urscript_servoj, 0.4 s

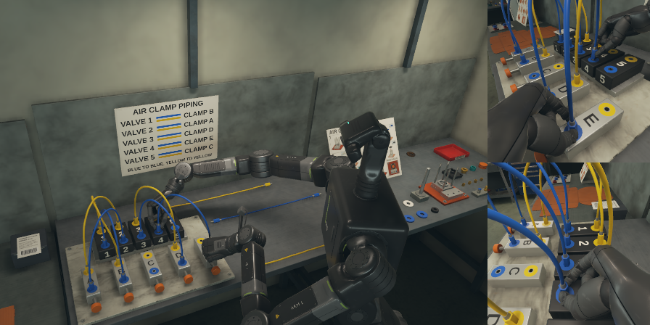R joints 71 36 -74 46 123 -50 -11, 642 -216 94, -15 64 -75, 97 23 -1, 0, tips 15 38 123, 16 60 125, 6 45 62, -11 43 56, -22 42 51. L joints 49 9 -75 106 5 -81 105, 440 -125 74, 19 -51 -84, -97 -22 -8, 0, tips 13 -38 124, 17 -59 126, 7 -45 63, -11 -43 55, -22 -42 51. Torso joints 338. Base. Camera 329 975 1110, 1 -86 -52, -100 -4 5
servoj([1.2357, 0.6329, -1.2866, 0.8111, 2.1425, -0.8800, -0.1842]) # right
rq_move(255) # right
set_thumb([0.015, 0.038, 0.123]) # right
set_index([0.016, 0.060, 0.125]) # right
set_middle([0.006, 0.045, 0.062]) # right
set_ring([-0.011, 0.043, 0.056]) # right
set_little([-0.022, 0.042, 0.051]) # right
servoj([0.8538, 0.1631, -1.3093, 1.8420, 0.0866, -1.4115, 1.8390]) # left
rq_move(255) # left
set_thumb([0.013, -0.038, 0.124]) # left
set_index([0.017, -0.059, 0.126]) # left
set_middle([0.007, -0.045, 0.063]) # left
set_ring([-0.011, -0.043, 0.055]) # left
set_little([-0.022, -0.042, 0.051]) # left
set_torso([0.338])
set_base([0.000, 0.000, 0.0000])

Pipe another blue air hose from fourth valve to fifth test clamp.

servoj([1.2128, 0.6151, -1.2778, 0.7742, 2.1467, -0.8838, -0.2192]) # right
set_thumb([0.018, 0.066, 0.109]) # right
set_index([0.022, 0.031, 0.111]) # right
set_little([-0.021, 0.041, 0.051]) # right
servoj([0.8445, 0.1670, -1.3328, 1.8167, 0.0768, -1.3888, 1.8544]) # left
set_thumb([0.019, -0.070, 0.108]) # left
set_index([0.023, -0.023, 0.107]) # left
set_ring([-0.010, -0.043, 0.056]) # left
set_torso([0.336])
set_base([0.000, 0.000, 0.0003])
